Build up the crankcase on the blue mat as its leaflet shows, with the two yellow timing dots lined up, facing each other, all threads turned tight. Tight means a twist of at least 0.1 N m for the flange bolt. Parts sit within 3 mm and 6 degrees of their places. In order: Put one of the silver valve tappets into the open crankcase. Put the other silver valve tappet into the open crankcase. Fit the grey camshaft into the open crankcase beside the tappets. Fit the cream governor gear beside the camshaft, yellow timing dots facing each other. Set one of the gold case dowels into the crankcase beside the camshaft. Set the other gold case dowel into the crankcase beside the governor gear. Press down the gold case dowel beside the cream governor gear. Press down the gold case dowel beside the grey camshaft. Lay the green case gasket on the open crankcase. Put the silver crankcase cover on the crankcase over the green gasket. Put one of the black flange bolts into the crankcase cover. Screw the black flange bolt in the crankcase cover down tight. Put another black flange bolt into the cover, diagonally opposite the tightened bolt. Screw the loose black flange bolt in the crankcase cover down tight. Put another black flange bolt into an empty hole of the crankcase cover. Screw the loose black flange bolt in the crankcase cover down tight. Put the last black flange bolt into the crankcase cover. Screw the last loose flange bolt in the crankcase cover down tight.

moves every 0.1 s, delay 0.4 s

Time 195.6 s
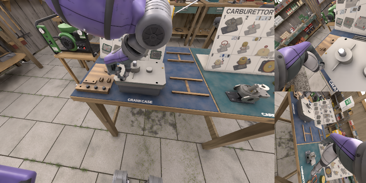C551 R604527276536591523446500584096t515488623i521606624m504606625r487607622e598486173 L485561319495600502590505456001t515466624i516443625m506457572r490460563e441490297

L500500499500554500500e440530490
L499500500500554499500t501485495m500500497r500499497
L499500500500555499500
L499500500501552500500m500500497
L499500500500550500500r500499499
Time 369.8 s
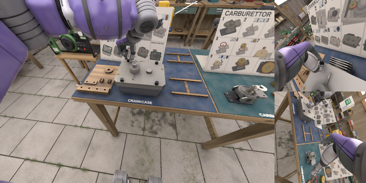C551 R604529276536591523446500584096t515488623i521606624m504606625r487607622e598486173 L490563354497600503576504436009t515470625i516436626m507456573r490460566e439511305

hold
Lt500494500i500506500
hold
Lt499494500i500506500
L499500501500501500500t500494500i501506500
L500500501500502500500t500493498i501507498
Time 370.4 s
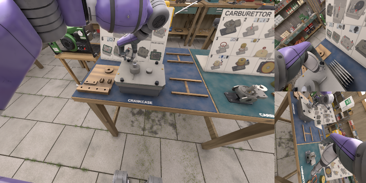C551 R604529276536591523446500584096t515488623i521606624m504606625r487607622e598486173 L490563354495600502593505463009t515470625i516436626m507456574r490460566e453507305

L500500500500502500500t501487495i502513495m500500497r500500497
L500501500500502500500t502481492i503517492e497496498
L500500500500504500500t502482493m500500497r500500497e498493498
L500500500500511500500t502481493i503517493m500500497r500500497e492488496
L500500500500520500500m500500497r500500497
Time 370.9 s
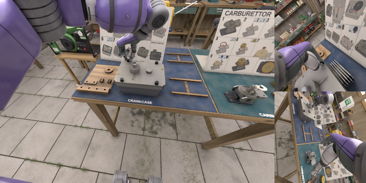C551 R604529276536591523446500584096t515488623i521606624m504606625r487607622e598486173 L490563354495600502592505461002t515466626i516442627m507456574r490460566e452507305

L499500500500535500500m500500497
L499500501500550500500m500500497r500500497
L499500500500557499500
L499500500500557499500m500500497r500499497
L499500501500559499500e445509482
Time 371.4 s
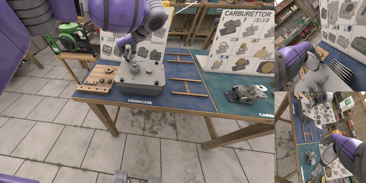C551 R604529276536591523446500584096t515488623i521606624m504606625r487607622e598486173 L490564354496600503584505447000t515465624i516442625m507456569r490460561e449503304

L499500501500557500500m500500497
L499500501501551500500m500499498r500499499
L499500501500546499500
L499500501500542499500e485512494
L500500501500540499500r500499499
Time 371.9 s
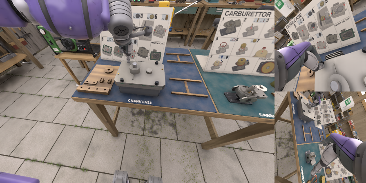C551 R604529276535591523446500584096t515488623i521606624m504606625r487607622e598486173 L490564354500600504501504400000t515465624i516442625m507456565r490459557e421504297

L500499502500539499500e499525505
Re500500500 L500499502500543499500e508539511
L500500502500547500500e521544517
L500500501500552500500
L500500501499553499500
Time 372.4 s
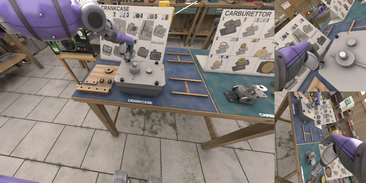C551 R604529276536591523446500584096t515488623i521606624m504606625r487607622e598486173 L490563354503600504427505432001t516464624i516442625m507455563r490458556e410511293

L500500501499552499500
L501500500500534500500
hold
hold
L500499500499500500500t499482494i503518493
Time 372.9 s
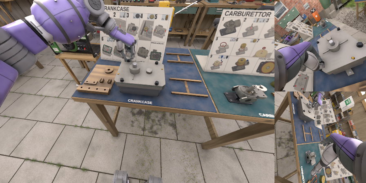C551 R604529276536591523446500584096t515488623i521606624m504606625r487607622e598486173 L490564355505600500401505513001t517464624i516442625m507455563r490457556e423527302

hold
hold
L500499500500499501500t499486495i503515495
L500499500500498501500t500494498i501506498
L500499500500496500500t500501500i500499500
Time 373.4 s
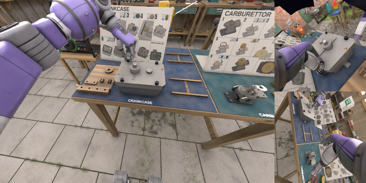C551 R604529276536591523446500584096t515488623i521606624m504606625r487607622e598486173 L490564355506600498409506541001t517464624i516442625m507455563r490457556e434527305

L500499500500492500500t500501500
L500499500500486500500t500502500i499498500
L500499500500478500500t500502500i499498500e471501490
L499500500500463500500t500504500i499496500m500500501r500500501
L499500500500450500500m500502504r500501505e452494478
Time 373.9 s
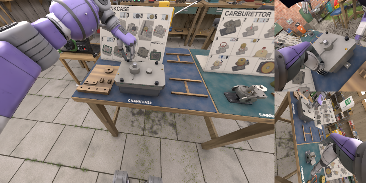C551 R604529276536591523446500584096t515488623i521606624m504606625r487607622e598486173 L490563355505600498408506539002t517465625i516441626m507455563r490457556e433527305

L499500499500449499500t499503500m500501504
L500499498500453499500t499501500m499501507r500501505
L501500499500456499500r500501505
L501500500500455499500m499499504r500501505
L500500500500456500500m500500502r500501504
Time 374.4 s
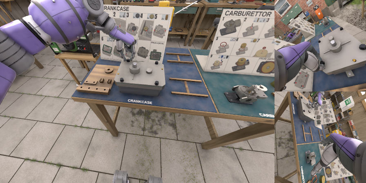C551 R604529276536591523446500584096t515488623i521606624m504606625r487607622e598486173 L490563355504600500401504486008t516470625i515437626m507455565r490457557e417527299

L500500500500452500500m500500502
L501500500500447500500m500500502
L501500500500445500500m500500502e536489518
L501499500500443500500
Re499500500 L501499501500442501500e554492519
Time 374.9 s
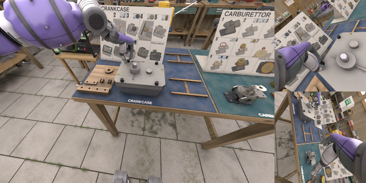C551 R604529276536591523446500584096t515488623i521606624m504606625r487607622e598486173 L490564355503600504443505418010t516471625i515436626m506456571r490459565e410520294

L501501500499442501500e557489515
L501501499499442501500e561478509
L501501499499443501500e563471502
L500499499499457501500e549476498
L500499500500481501500
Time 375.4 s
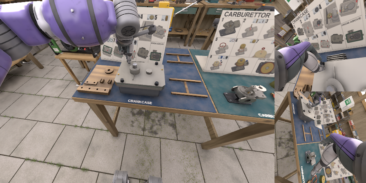C551 R604530276536591523446500584096t515488623i521606624m504606625r487607622e598486173 L490564355499600505539505408009t516471625i515436626m506457574r490460566e428516303

hold
hold
Lt500498500i501503500
L501500500t500494500i501507500
hold
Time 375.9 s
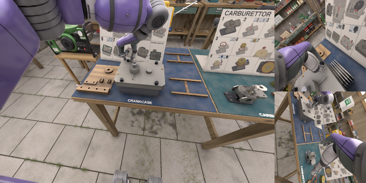C551 R604529276536591523446500584096t515488623i521606624m504606625r487607622e598486173 L490563354496600502593505463009t515471625i515436626m506457574r490460566e453506304

Lt500494500i501507500
Lt500498499i500503499
Lt500491497i501509497m500500499r500500499
Lt501485495i502515494m500500497r500500497
Lt501482494i503518493
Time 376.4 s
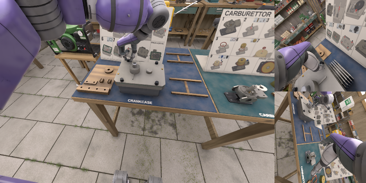C551 R604529276536591523446500584096t515488623i521606624m504606625r487607622e598486173 L490563354495600502593505463003t515467625i516441626m506457574r490460566e453506304

Lm500500497r500500497
Lt501482494i503518493m500500497r500500497
L500500500500501500500m500500497
Lm500500497r500500497
L500499500500502500500
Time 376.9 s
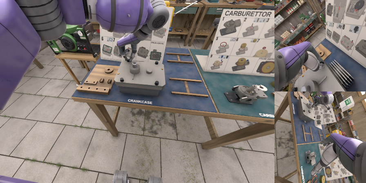C551 R604529276536591523446500584096t515488623i521606624m504606625r487607622e598486173 L490563354495600502593505463001t515465625i516443626m506456571r490459563e453506304

L500500500500502500500m500500497r500499497
L500500500500503500500
L500499500500509500500e492492497
L500499500500516500500m500500497r500499498e488486495
L500500500500531499500
L499500500500547499500
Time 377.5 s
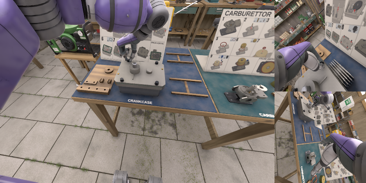C551 R604529276536591523446500584096t515488623i521606624m504606625r487607622e598486173 L490563354495600502592505461001t515465625i516443626m506456567r490459559e453506304

L499500500500556500500t502482494m500499499r499499499
L499500500500559500500e442504486
L499500500500559499500
L499500500500560499500e448511481
L499500500501555499500
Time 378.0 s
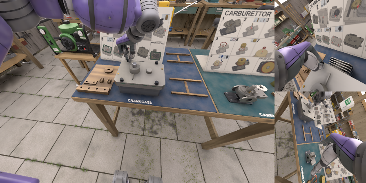C551 R604529276535591523446500584096t515488623i521606624m504606625r487607622e598486173 L490563355497600504565505424001t515465625i516443626m507456563r490458556e440501302

L499500500501545499500
L499500501500541499500
L499499501499539500500
L500499502500539499500
Re500500501 L500500502500540499500e504535509
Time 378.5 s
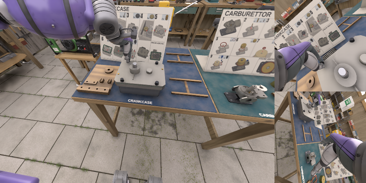C551 R604529276535591523446500584096t515488623i521606624m504606625r487607622e598486173 L490563354502600505466505406001t515465625i516442626m507455563r489457555e414505294

L500499502500544500500e516544516
L500500501499550500500
L500500501499552499500
L500500501499551499500
L500500500499546500500
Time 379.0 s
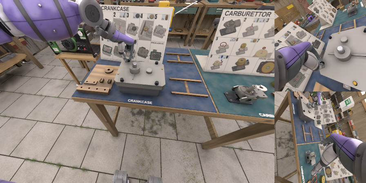C551 R604529276536591523446500584096t515488623i521606624m504606625r487607622e598486173 L490563355504600503412505453001t516465625i516443626m507455563r489457555e410517295

L501499500499528500500
hold
Lt499483494
hold
Lt499488496i503513495
